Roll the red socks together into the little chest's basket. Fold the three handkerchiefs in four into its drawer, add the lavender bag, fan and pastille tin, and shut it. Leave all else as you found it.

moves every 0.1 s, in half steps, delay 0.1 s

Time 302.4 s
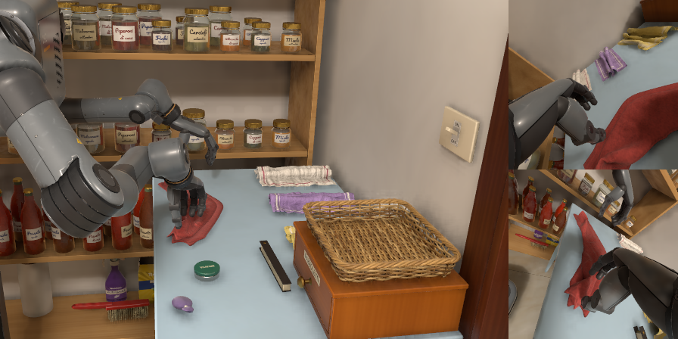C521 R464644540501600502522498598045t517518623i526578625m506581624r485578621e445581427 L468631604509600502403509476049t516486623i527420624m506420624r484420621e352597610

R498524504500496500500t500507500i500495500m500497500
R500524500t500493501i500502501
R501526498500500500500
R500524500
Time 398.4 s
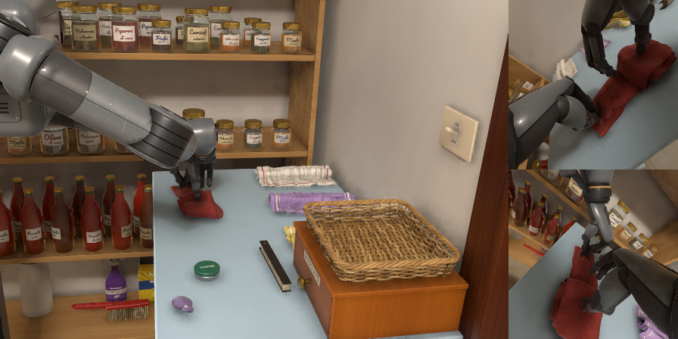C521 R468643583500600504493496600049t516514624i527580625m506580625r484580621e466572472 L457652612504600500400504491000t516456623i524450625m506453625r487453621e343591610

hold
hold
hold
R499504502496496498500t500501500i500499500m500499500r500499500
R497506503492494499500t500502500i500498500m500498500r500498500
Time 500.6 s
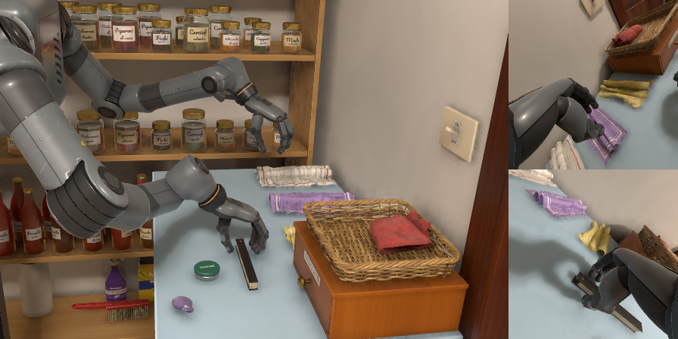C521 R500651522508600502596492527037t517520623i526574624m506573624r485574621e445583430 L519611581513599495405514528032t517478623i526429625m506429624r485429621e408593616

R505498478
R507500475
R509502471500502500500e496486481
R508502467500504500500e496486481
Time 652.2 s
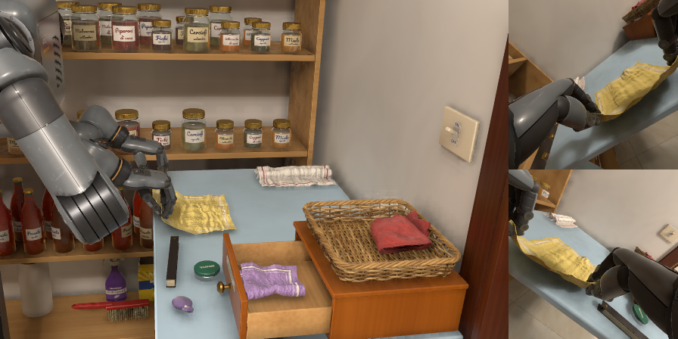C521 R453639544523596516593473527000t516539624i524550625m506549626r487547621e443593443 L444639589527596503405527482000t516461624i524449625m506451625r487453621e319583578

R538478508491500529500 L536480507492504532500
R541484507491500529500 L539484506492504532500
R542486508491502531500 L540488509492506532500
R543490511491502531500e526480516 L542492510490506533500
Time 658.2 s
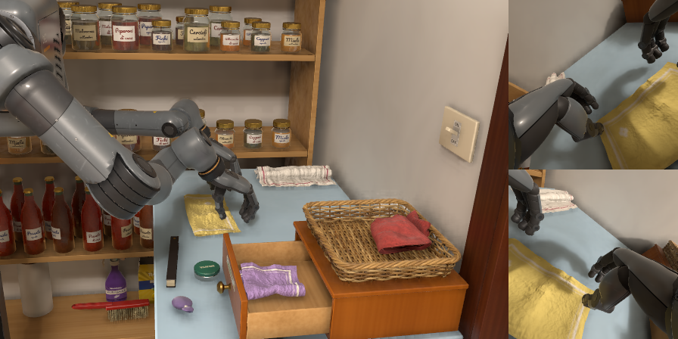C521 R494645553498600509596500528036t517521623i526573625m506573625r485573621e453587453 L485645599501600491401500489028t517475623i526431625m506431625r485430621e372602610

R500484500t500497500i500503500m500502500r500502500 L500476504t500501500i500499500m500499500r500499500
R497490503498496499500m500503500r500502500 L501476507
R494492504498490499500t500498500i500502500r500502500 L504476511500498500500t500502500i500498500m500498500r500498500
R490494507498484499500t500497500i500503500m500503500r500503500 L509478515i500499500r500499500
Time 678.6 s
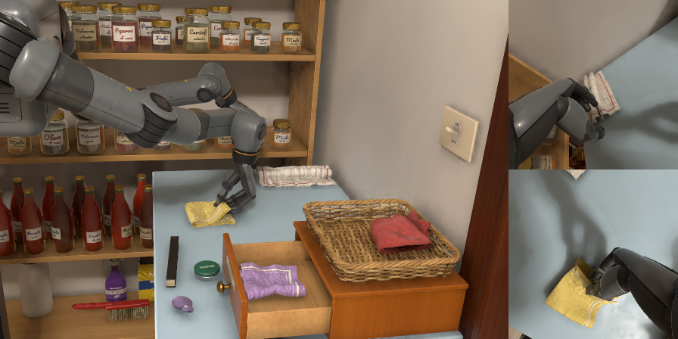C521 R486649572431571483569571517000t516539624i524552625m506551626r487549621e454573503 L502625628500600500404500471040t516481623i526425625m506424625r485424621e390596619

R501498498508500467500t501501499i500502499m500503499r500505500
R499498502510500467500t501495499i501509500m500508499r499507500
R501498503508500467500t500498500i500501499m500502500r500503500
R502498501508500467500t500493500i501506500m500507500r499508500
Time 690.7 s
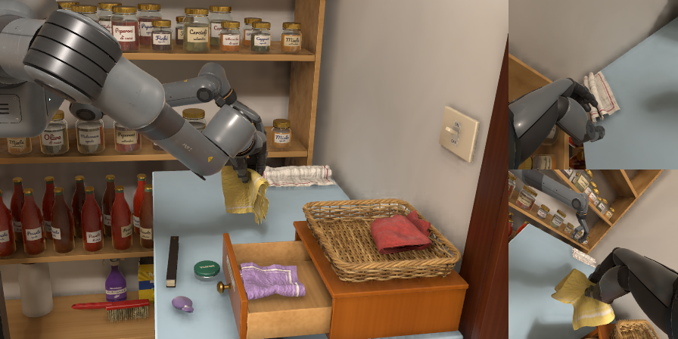C521 R502605516509594534521465591000t517535625i524550625m506550626r487548621e451527413 L502625627500600500404500471040t516481623i526425625m506424625r485424621e390596619

R529506454499472502500
R526512457502472501500
R523518458502474501500
R522522460502476501500
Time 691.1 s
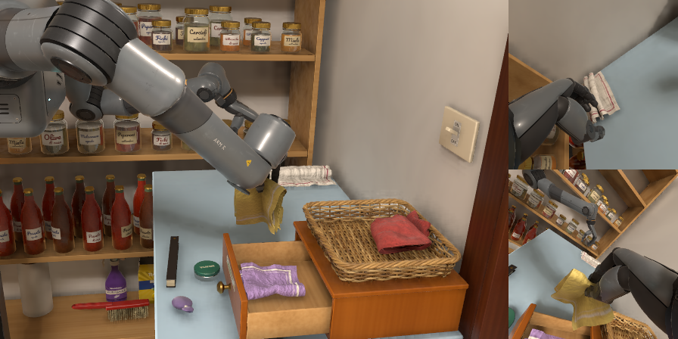C521 R509606505501594535502465594000t517535625i524550625m506550626r487548621e455524417 L502625627500600500404500471040t516481623i526425625m506424625r485424621e390596619

R522526461502478501500
R518528464502480501500
R516526470502482501500
R512524477500486500500
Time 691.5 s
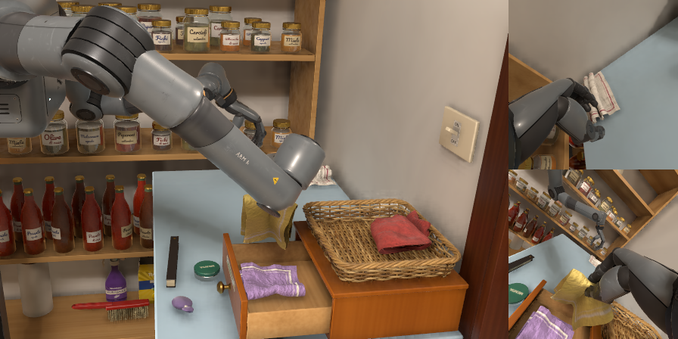C521 R514611497495593537486463592000t517535625i524550625m506550626r487548621e459529422 L502625627500600500404500471040t516481623i526425625m506424625r485424621e390596619

R509518484500490500500
R504510491
R500504496500498500500
R498500499
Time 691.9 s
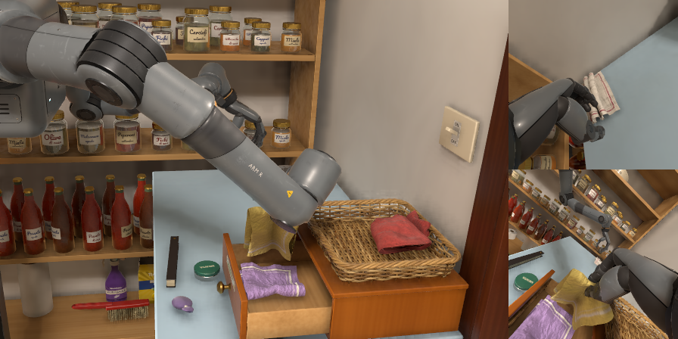C521 R516615493491593537479462590000t517535625i524550625m506550626r487548621e462533425 L502625627500600500404500471040t516481623i526425625m506424625r485424621e390596619

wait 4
R500500500
hold
R499506502
R499516506e507504510
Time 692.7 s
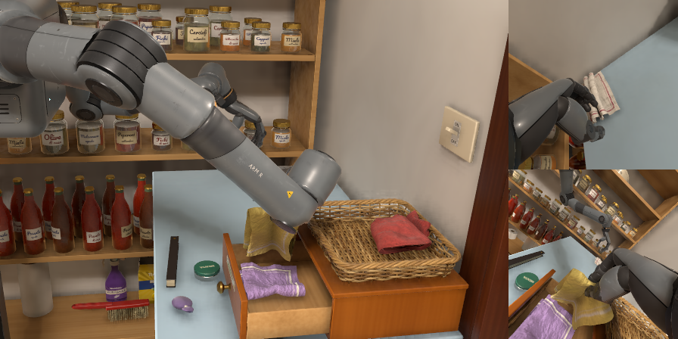C521 R516615493491593537479462590000t517535625i524550625m506550626r487548621e462533425 L502625627500600500404500471040t516481623i526425625m506424625r485424621e390596619

R498526510502500501500
R498534510
R499536506502500501500
R501532503
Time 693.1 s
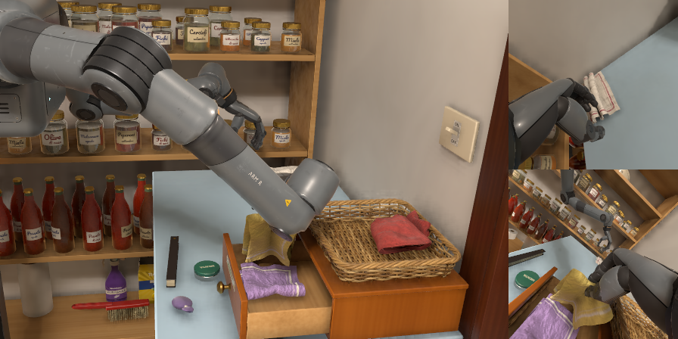C521 R515621495491592537479462590000t517535625i524550625m506550626r487548621e463536427 L502625627500600500404500471040t516481623i526425625m506424625r485424621e390596619

R500528496503500499500
R501526492503500499500
R503526488
R501526487502500501500
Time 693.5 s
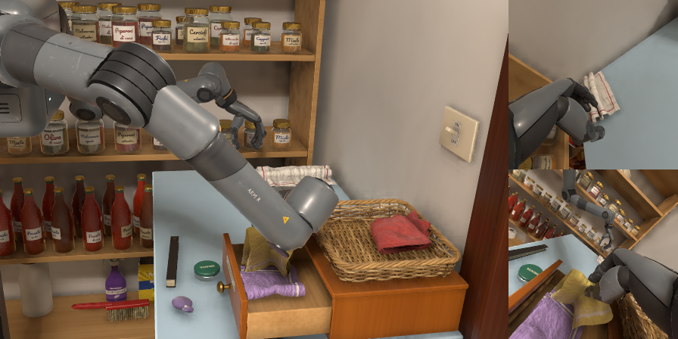C521 R515627494491592539479460589000t517535625i524550625m506550626r487548621e464541428 L502625627500600500404500471040t516481623i526425625m506424625r485424621e390596619

R502526486
R503528484502500501500
R504528482
R504528482502500501500
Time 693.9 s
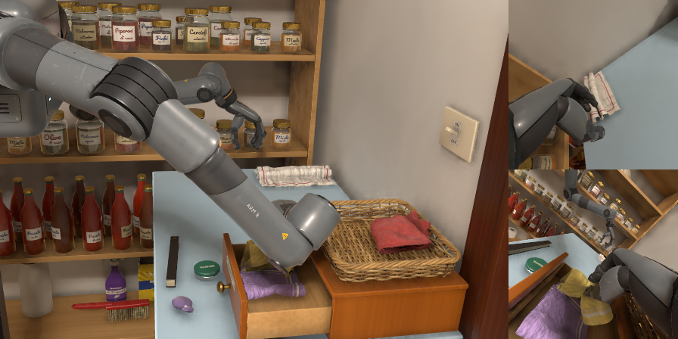C521 R516633491490591540479459589000t517535625i524550625m506550626r487548621e464546430 L502625627500600500404500471040t516481623i526425625m506424625r485424621e390596619

R504526482
R504526482
R503524484
R501522483
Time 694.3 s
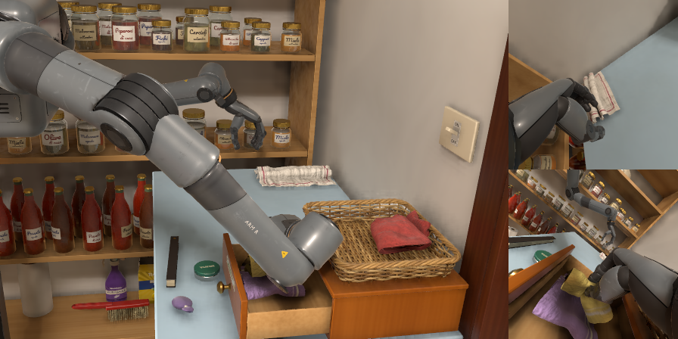C521 R517639487490591541479458588000t517535625i524550625m506550626r487548621e464551432 L502625627500600500404500471040t516481623i526425625m506424625r485424621e390596619

R502518486
R503514488
R501510492
hold
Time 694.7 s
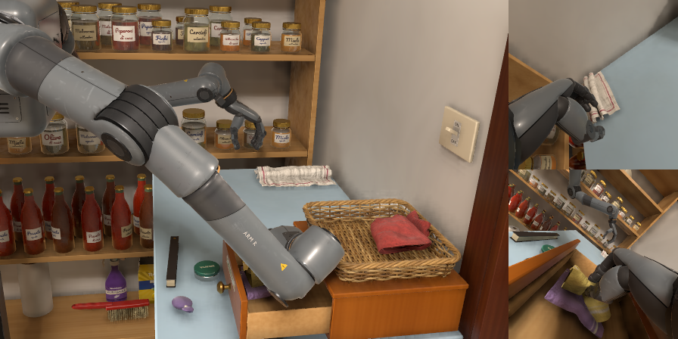C521 R517643484490591541479458588000t517535625i524550625m506550626r487548621e464555433 L502625627500600500404500471040t516481623i526425625m506424625r485424621e390596619

hold
hold
R500498500493500497500t501517495i499491497m500494497 Lt500502500i500499500m500499500r500499500
R502498501485500495500t501512497i500496498m500498498r500503500 Li500498500m500498500r500498500
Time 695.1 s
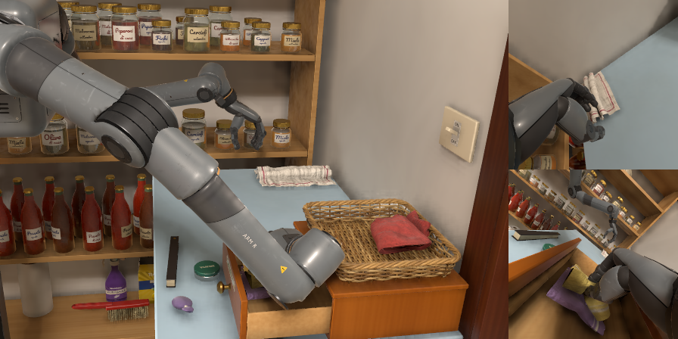C521 R517644484490591541479458588000t517535625i524550625m506550626r487548621e464556433 L502625627500600500404500471040t516481623i526425625m506424625r485424621e390596619

R502496501476500494500t500501499i501508501m500507499r499510501
R500498500472500494500t500505499i501506501m500503499r499506500e508448497 Lt501502500i500498500m500498500r500498500
R499498502470500493500t501499498i501510499m500509499r499508500
R500498500470500493500t501502499i501508500m500502500r500501500 Lt500502500i500498500m500498500r500498500
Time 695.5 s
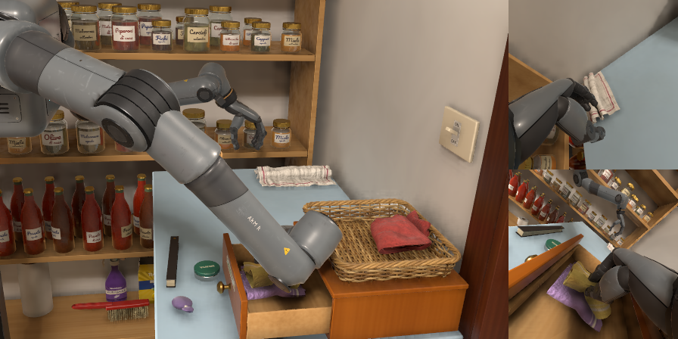C521 R518643483494596526478473594001t516536624i524553625m506555625r487555621e465548432 L502625627500600500404500471044t516483623i526423625m506423625r485422621e390596619

R500498500473500492500t501495499i501510497m500506500r499506500e503470497
R501498498476500494500t500498500i500503499m500501500r500502500 Lt500502500i500498500m500498500r500498500
R501498498484500497500t500492501i500505500m500507500r499508500
R499498497490500498500t500496501i500502501m500504500r500504500 Lt500502500i500498500
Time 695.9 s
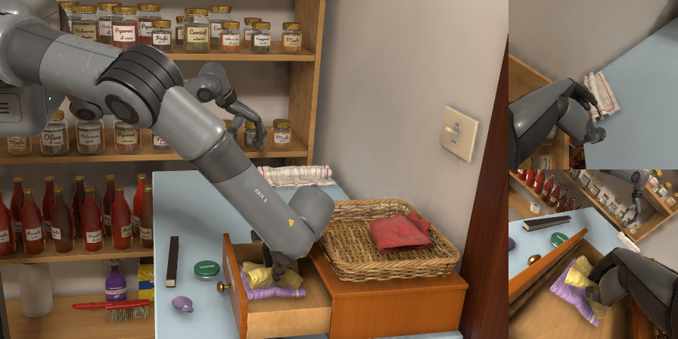C521 R518643482499600506477494597010t517534623i525562624m506560624r486559621e466540432 L502625627500600500404500471048t517485623i526421625m506421625r484420621e390596619

R500500496494500499500t500491500i501507500m500509500r499509500 Lm500499500r500499500
R501500494496500500500t500498500i500501500m500502500r500502500e496506494 Lt500502500i500498500m500498500r500498500
R502500495496500498500t500493500i501506500m500506500r499506500e498506495 Li500499500
R501500494t500498500i500502500m500502500r500502500 Lt500502500i500499500r500498500
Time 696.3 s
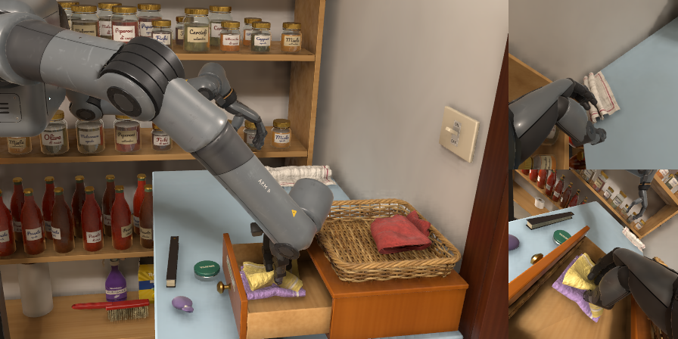C521 R518643482500600500477500597023t517527624i525567624m506567624r486567621e466539432 L502625627500600500404500471051t517487623i527419625m506419625r484419621e390596619

R502500496498500499500t500492500i501507500m500507500r499507500 Li500499500m500499500
R500502496t500498500i500501500m500501500r500502500 Lt500502500i500498500m500498500r500498500
R501500498496500498500t500493500i501506500m500506500r499506500 Lr500499500
R501498498t500495500i500505500m500505500r500505500 Lt500502500i500498500m500498500r500498500
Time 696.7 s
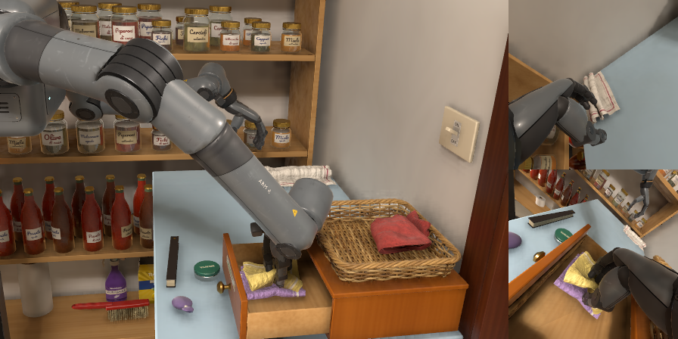C521 R518643480500600499477501597033t517522624i526571625m506572625r485572621e466539432 L502625627500600500404500471055t517489623i527418625m506417625r484417621e390596619

R501490498500500500500t500495500 Lr500499500
R499482497504500502500 Lt500502500i500498500m500499500r500498500
R500468500507500503500i500501500m500501500 Lm500499500r500499500
R500458500510500502500 Lt500502500m500498500r500498500
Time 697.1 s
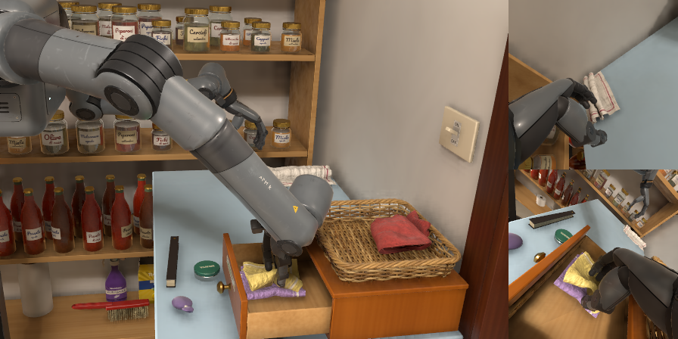C521 R518642480501600498477502597042t517517624i526576625m506576625r485577621e466538431 L502625627500600500404500471058t517491623i527416625m506416625r484416621e390596619

R499450502510500502500 Li500499500r500499500
R497450501510500502500 Lm500499500
R497468501
hold
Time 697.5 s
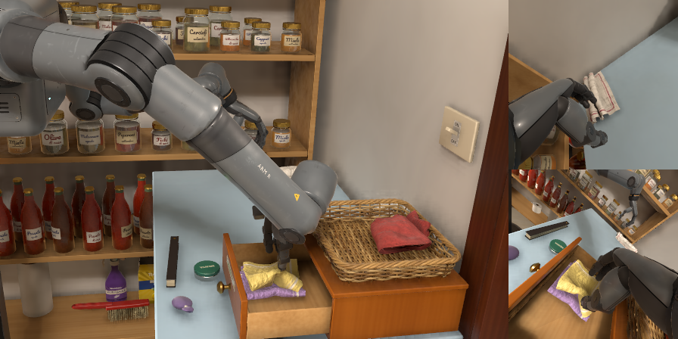C521 R518632480499600506477494597043t517517624i526577625m506577625r485577621e464533427 L502625627500600500404500471061t516492623i527415625m506414625r484414621e390596619

hold
hold
R500500500
R500496500502500501500 Lt500501500i500498500m500499500r500498500
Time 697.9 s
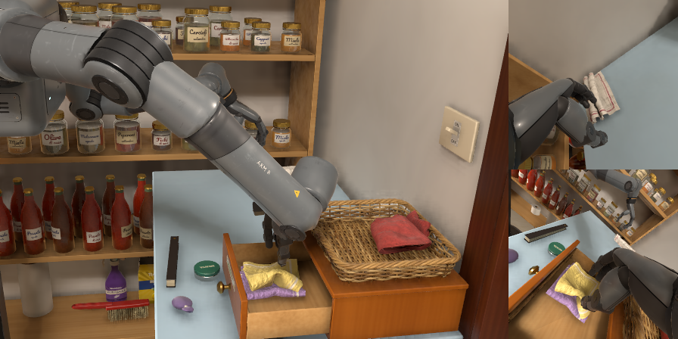C521 R518630480499600506477493597043t517517624i526577625m506577625r485577621e463533427 L502625627500600500404500471061t516492623i527415625m506414625r484414621e390596619

R498478504508500501500 L502500501
R498460510512502503500 L504504500t500502500i500498500m500498500r500498500
R494450524518502504500 L512508499t500503500i500498500m500498500r500498500
R490448537522502505500 L521512498502502501500m500498500
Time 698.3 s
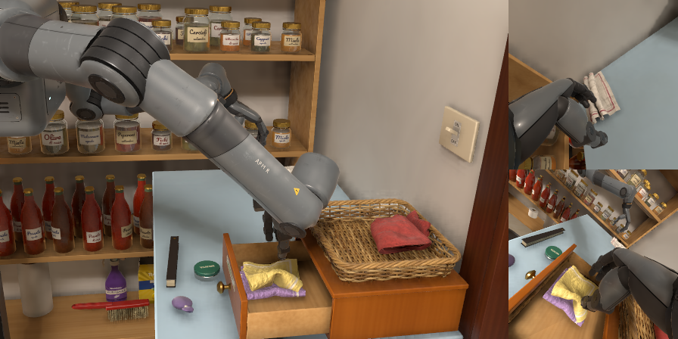C521 R518626482498599511478488597043t517517624i526577625m506577625r485577621e462532425 L502625627500600500404500471064t516493623i527413625m506413625r484412621e391596619

R487450544522504505500 L529516500502504501500t500503500i500498500m500497500r500498500
R488454547522504505500t500499500i500501500m500501500r500501500 L535522500503506499500i500498500r500498500
R487462544516510503500e491490490 L541524501503506499500t501503500i500497500m500497500r500497500
R485468544510516502500t500498500i500502500m500502500r500502500e485482485 L545526498504506500500
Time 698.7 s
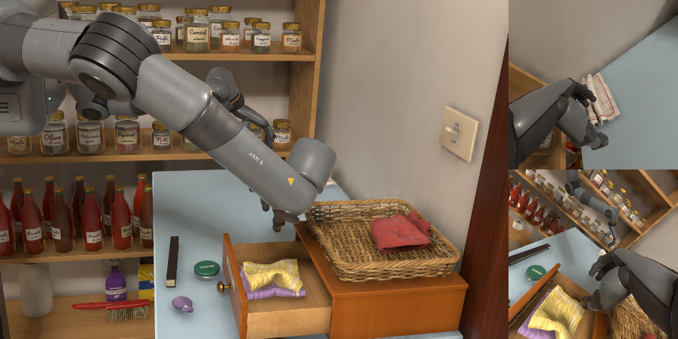C521 R516615491495596527481473594044t517517624i526577625m506577625r485577621e460530423 L508629627500600501404500474069t516496623i527411625m506410625r484410621e396595618

R480472544504518500500e485480485 L545528498504506500500t500503500i500497500m500497500r500497500
R478472545504518500500t500498500i500502500m500502500r500502500 L544530500503506499500t500502500
R477476542504520502500r500502500 L541530501503506499500t500503500i500497500m500497500r500497500
R478480540502522501500t500498500i500502500m500502500r500502500 L538530499503504499500
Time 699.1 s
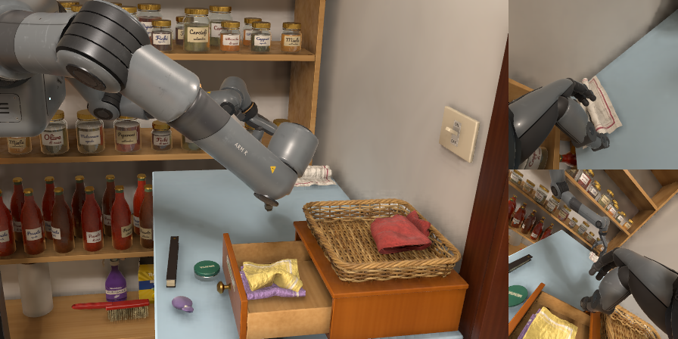C521 R512608501498595532493468594047t517515624i526579625m506579625r485579621e457526419 L518635627500600503402500478075t517499623i528407625m506407625r483407621e405594616

R477484538503522499500t500498500r500502500 L533528499503502499500t500503500i500497500m500497500r500497500
R474490534503522499500t500498500i500502500m500502500r500502500 L527526499501502498500
R471498531502524501500t500498500i500502500m500502500r500502500 L522526501501502498500
R467500529499528502500t500498500i500502500m500502500r500502500 L517526501
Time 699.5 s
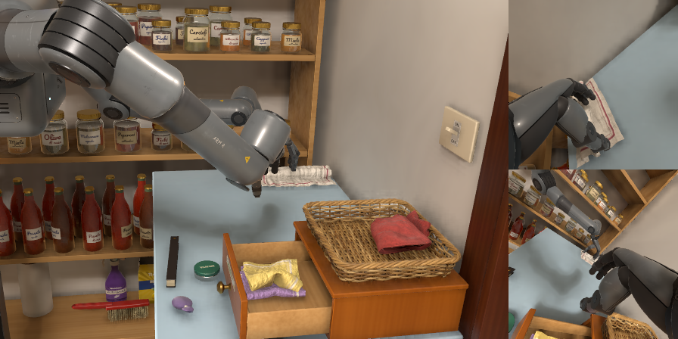C521 R507605509503594533509467594051t517513624i527580625m506581625r484581621e453525415 L525641627500600505402501480082t517502623i528404625m506404625r483404621e412593613

R464504526497532501500t500497500i500502500m500502500r500502500 L513528499
R456506524495536502500i500502500m500502500r500502500 L513528499
R453506521495538502500t500497500i500503500m500503500r500503500 L511528500
R451508517495538502500 L511526500
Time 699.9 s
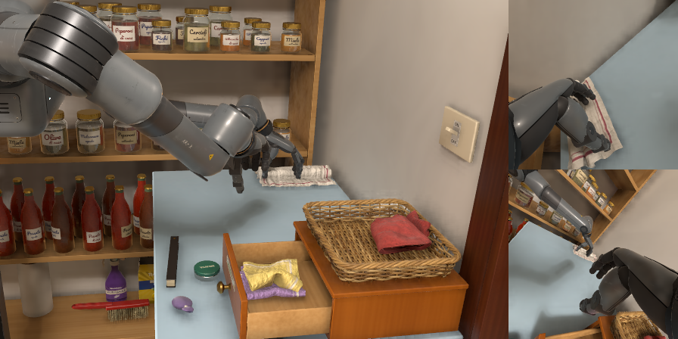C521 R499606515509595530531469590056t517510624i527583625m506583625r484583621e448527411 L529647627500600505402501481082t517503623i528404625m506404625r483404621e416592611

R451510516495536502500t500497500i500503500m500503500r500503500 L509522500
R454508515495536502500 L506520501
R459508514495532502500t500497500i500503500m500502500r500502500 L504514502
R462508512496528500500t500497500m500502500r500502500
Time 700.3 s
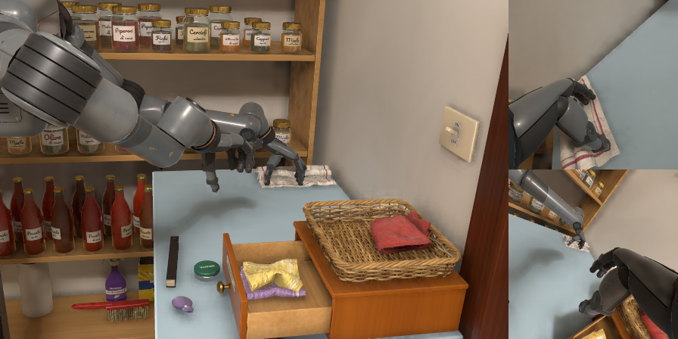C521 R489607518514596523555473579062t517508624i527586625m506586625r484586621e445535408 L531652627500600505402501481082t517503623i528404625m506404625r483404621e419591609

R473508507497520501500i500502500m500502500r500502500 L500506500
R483506503497514501500
R493504501e506500505 Lm500499500
Lt500499501
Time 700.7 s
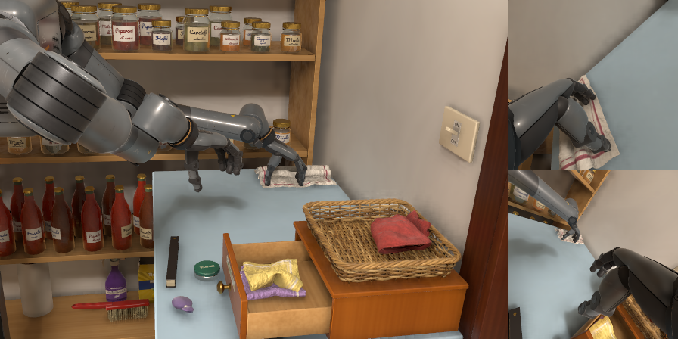C521 R483608520517597518568475569067t516505624i527588625m506588625r484588621e446541409 L531652627501600505402502481083t517504623i528404625m506404625r483404621e419591608

hold
hold
hold
Lr500501500
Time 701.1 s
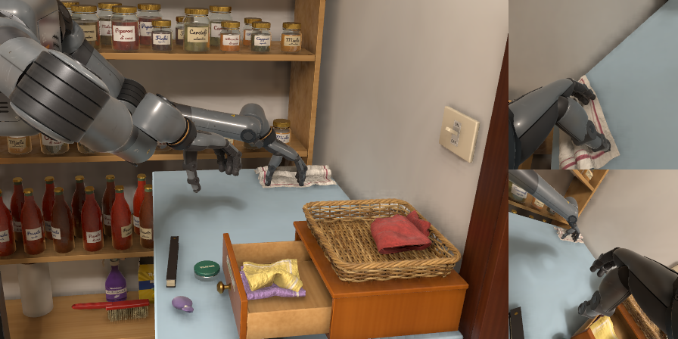C521 R482608520517597517568476569067t516505624i527588625m506588625r484589621e447540409 L531652627500600505402501481083t516503624i528404625m506403625r483404621e420591608

L499506497t501496501i500502500m500502500r500505500
L500506489t501491501i500505501m500503500
L501506478t501489501i500506501
L500506470m500502500r500502500
L501506463t501496500i500502500m500502500r500502500
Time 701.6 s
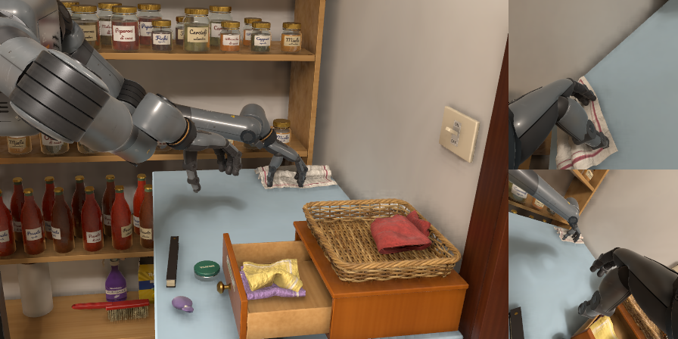C521 R482608520517597517568476569067t516505624i527588625m506588625r484589621e447540409 L531652624500600505402501481073t516497625i528408626m506406625r483408621e420591607

L501508459t501500500r500503500
L502508457
L502508457t502502500r500502500
L502506457t502502499i500499499
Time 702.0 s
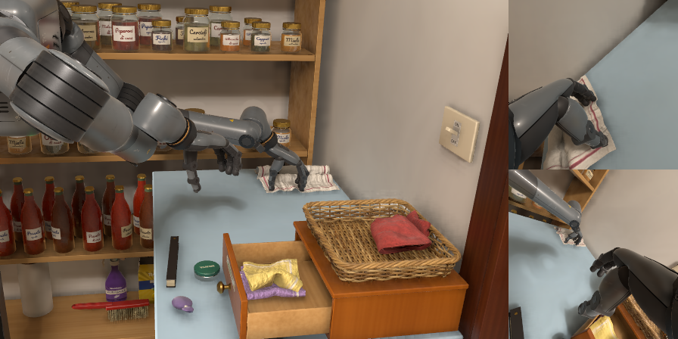C521 R482608520517597517568476569067t516505624i527588625m506588625r484589621e447540409 L532652616500600505402501481071t515496624i528409625m506408625r484411621e419593605

L501506454t502502499r500501500
L501506454t501502500r500501500e499510488
L500506450t501500500i500501500m500502500r500503500e499510488
L501504448
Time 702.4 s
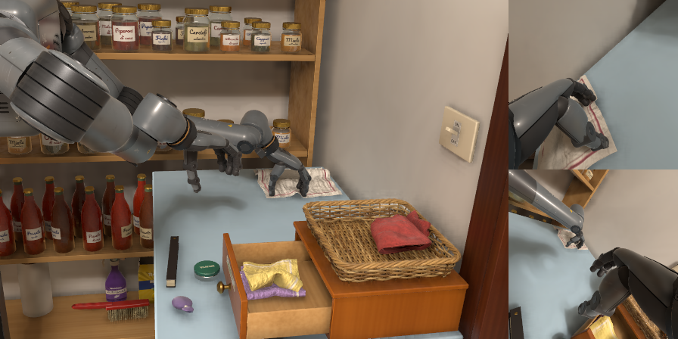C521 R482608520517597517568476569067t516505624i527588625m506588625r484589621e447540409 L533653607500600505402501481075t515499624i528408625m506408625r484412621e419595602

L501504448497500501500
L501504448
L500504445498500499500i500501500
L499504447
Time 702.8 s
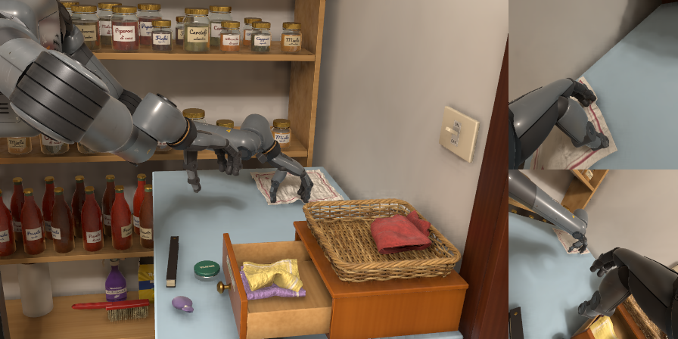C521 R483608520517597517568476569067t516505624i527588625m506588625r484589621e446540409 L533653596500600504402501481073t516498624i528409625m506409624r484415621e420596598

L500504445
L500504445i500501500r500501500
L498504445m500501500
L497504442497500501500
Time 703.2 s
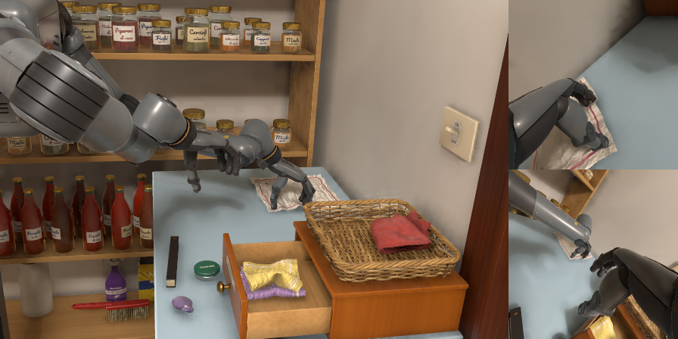C521 R482608520517597517568476569067t516505624i527588625m506588625r484589621e446540409 L533653584501600504402501481072t516498624i528409625m506409625r484415621e420597593

L497502437e505500489
L495504437498500499500t501499500e506496496
L495504438e506498492
L494502440e509496491
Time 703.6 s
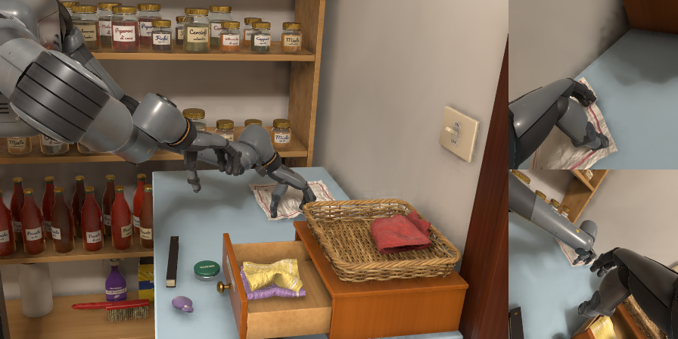C521 R482608520517597517568476569067t516505624i527588625m506588625r484589621e446540409 L533653572501600503402501481071t516498623i528410625m506410624r484415621e422598590

L496502446i500501500m500501500r500501500e510494498
L496502455498500499500t501499500e511492500
L497502463e509494500
L497504477i500501500e505496498
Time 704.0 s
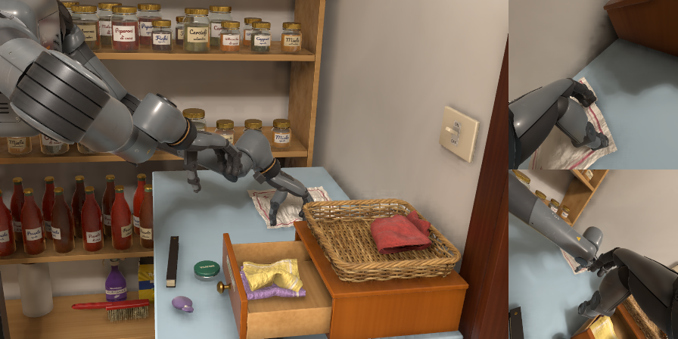C521 R483608520517597517568476569067t516505624i527588625m506588625r484589621e446540409 L532653561501600502402502481070t516497623i527410625m506411624r484416621e424596589

L498504490t501499500m500501500r500501500e503500499
Li500501500
Li500501500
Lt501499500m500501500r500501500
L500494500r500499500
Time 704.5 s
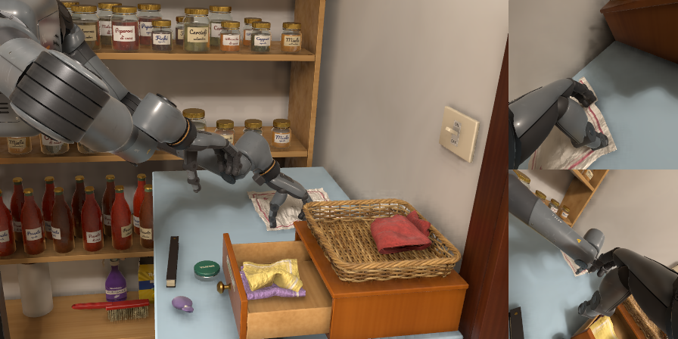C521 R482608520517597517568476569067t516505624i527588625m506588625r484589621e447540409 L532653559501600502402501481069t516497623i527411625m506411624r484417621e424596589

L499478502t501501500i500498500m500498500r500495500
L498460504m500497500r499492500
L498454504t500502500i500497500r499492500
L498460510t500500501i500499500m500499500r500497500
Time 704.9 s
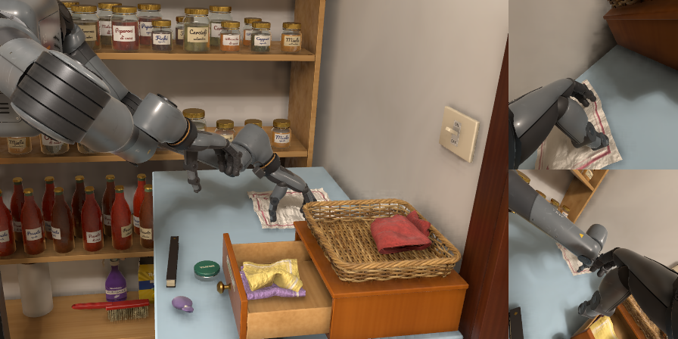C521 R483608520517597517568476569067t516505624i527588625m506588625r484589621e446540409 L532647559501600502402502481071t517497623i528410625m506410624r484411621e424596590

L496472518499500502500i500501500
R501502503500502500500 L489484530t500498500i500502500m500502500r500502500
R506504507499502502500 L483490547497502501500
R513508515498504504500t500502500i500498500m500499500r500499500 L478490565496502500500t500498499i500502500m500503500r500502500
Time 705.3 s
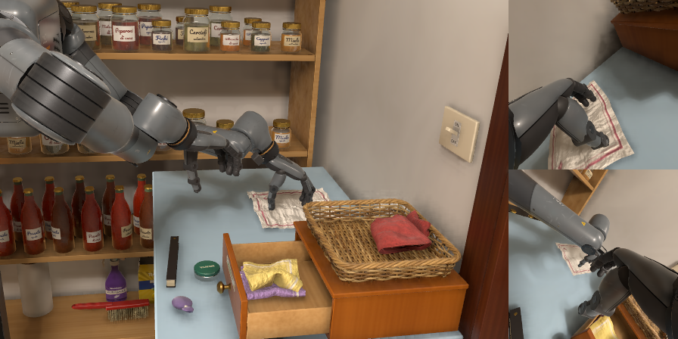C521 R483609520517597517569476569067t516505624i527588625m506588625r484589621e447540409 L530642564501600501402501481070t517496624i527410625m506410624r484410621e423596593

R522514521498508504500t501506500i500496500m500498500 L472492577495502502500t500497500i500504500
R527520527499512506500t500501500i500499500m500499500 L467492588495504502500t500498500i500503500m500502500r500502500e458496560
R536526533499514508500 L465494594495504502500t500496500r500502500e456492564
R540528538497514507500t500499500i500501500m500499500r500499500 L465494594495504502500t500492500i500504500m500503500r500503500
